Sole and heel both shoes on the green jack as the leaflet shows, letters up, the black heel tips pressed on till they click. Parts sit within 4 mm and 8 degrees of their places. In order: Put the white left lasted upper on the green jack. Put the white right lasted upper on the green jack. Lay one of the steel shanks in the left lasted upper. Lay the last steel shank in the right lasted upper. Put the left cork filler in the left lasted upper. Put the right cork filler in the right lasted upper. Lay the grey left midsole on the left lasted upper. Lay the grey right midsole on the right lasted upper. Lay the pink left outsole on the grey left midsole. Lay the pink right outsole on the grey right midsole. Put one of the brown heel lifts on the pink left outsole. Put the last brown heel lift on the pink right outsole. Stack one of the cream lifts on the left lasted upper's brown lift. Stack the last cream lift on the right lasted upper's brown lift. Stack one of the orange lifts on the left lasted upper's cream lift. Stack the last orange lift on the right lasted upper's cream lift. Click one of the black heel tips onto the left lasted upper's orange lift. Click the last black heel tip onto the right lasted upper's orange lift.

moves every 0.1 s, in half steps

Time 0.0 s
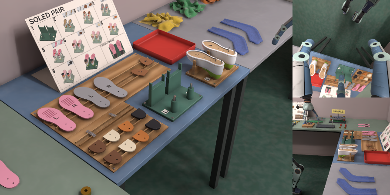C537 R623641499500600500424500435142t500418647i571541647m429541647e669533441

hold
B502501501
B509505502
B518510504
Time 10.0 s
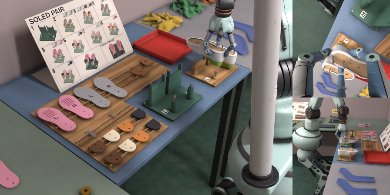C537 R570678556500600500424500565048t500464646i528516647m475514646e576554494

R446452436
R440456430
R446464436m527487486
R455472448
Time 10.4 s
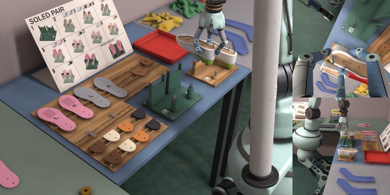C537 R558668542501600501424500565048t500464646i528516647m475514646e576549479

R462484456
R462494456
R448500442499500503500
R435498427
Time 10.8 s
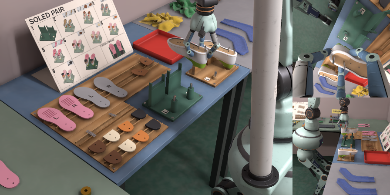C537 R549666532500600500424500565048t500464646i528516647m475514646e578547472

R432498418
R429500417
R437500427
R442502435499500504500m527488486
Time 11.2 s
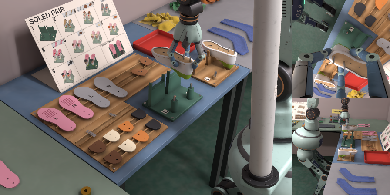C537 R535666515501600501424500565048t500464646i528516647m475514646e579546468

R458514453
R475528471
R487544486
R494550494
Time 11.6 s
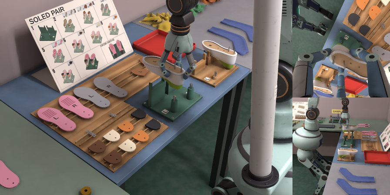C537 R528672507499600500424499565048t500464646i528516647m476514646e576547470

R499534498
R500512500
hold
hold
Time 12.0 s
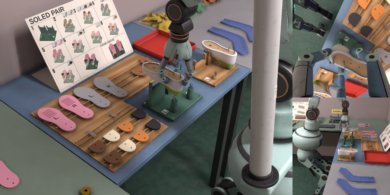C537 R528677507499600500424499565048t500464646i528516647m476514646e573548472

hold
R502506499501500502500
R503512497
R501512497501502502500
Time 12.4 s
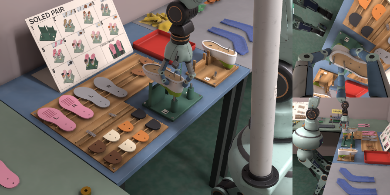C537 R528678507498600500424499565048t500464646i528516647m476514646e572548473

R500508500
R500506500503500501500
R500510500
R500516500
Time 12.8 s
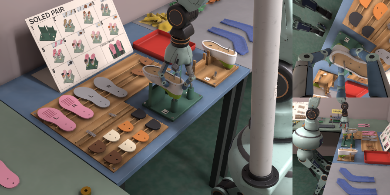C537 R528681507498600501424498565048t500464646i528516647m476514646e571548474

R500520500
R500522500
R500522500t500520494i470483485m528489486
R502514499
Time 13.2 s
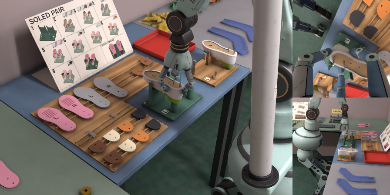C537 R528686507498600501424498565048t500464646i528516647m476514646e567550477

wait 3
R500502500500500500500t500510497i484491494m515494494
Rt500499500i499500500m501500500
Rt500498500i502501500m498501500
Rt500496500i503502500m497502500
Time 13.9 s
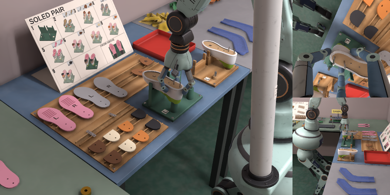C537 R528686507498600501424498565051t500463646i530517647m475515646e567550477

Rt500491500i509505500m488507500
Rt500490501i509505500m486508500
Rt500496501i506503500m490505500
Rt500501500m496502500
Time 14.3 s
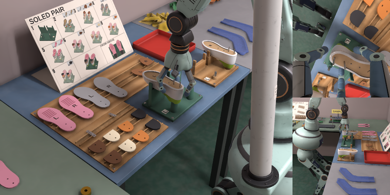C537 R528686507498600501424498565074t500453647i538522647m462522646e567550477

hold
R498498501
Ri499500499
hold
hold
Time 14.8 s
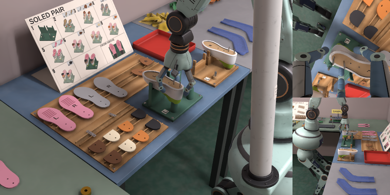C537 R528686507498600501424498565072t500456646i538522646m462522646e567550477

R500496500
R500480500t500498500i502501500m498501500
R500458500
R503442501
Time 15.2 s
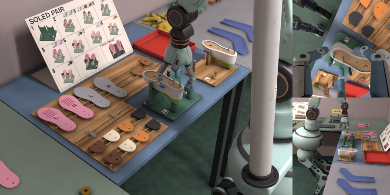C537 R528680507498600501424497565075t500455646i539523646m460523646e570549474

R506436504
R513448513
R522472526
R536488543
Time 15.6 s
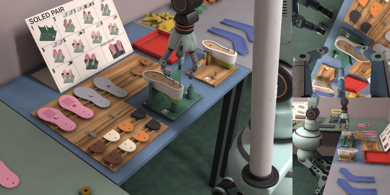C537 R532671511497600501424497565075t500454646i539523646m460523646e578546468

R551496561499500498500
R561500574
R566504581
R568508580501500497500
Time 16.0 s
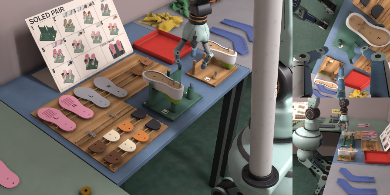C537 R545671527497600500424498565075t500454646i539523646m460523646e577547472

R568508580
R568510580
R567514578501500497500
R568516580
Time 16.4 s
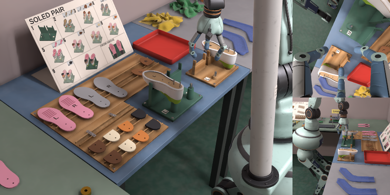C537 R559673544498600500424499565075t500454646i539523646m460523646e576549481

R567518578501500497500
R567518578
R568520580501500497500
R565520577
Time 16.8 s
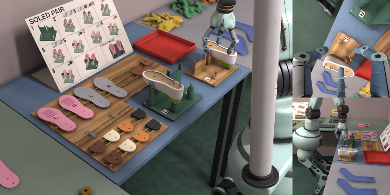C537 R574677561499600499424499565075t500454646i539523646m460523646e577554495

R565522577501500497500
R562520576
R554518566501500497500
R543520551
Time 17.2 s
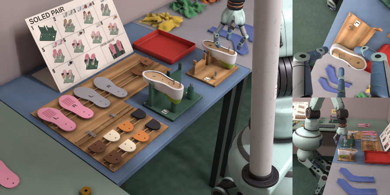C537 R585680574499600499424500565075t500454646i539523646m460523646e581561508

R525526529
R511522513
hold
R500502500
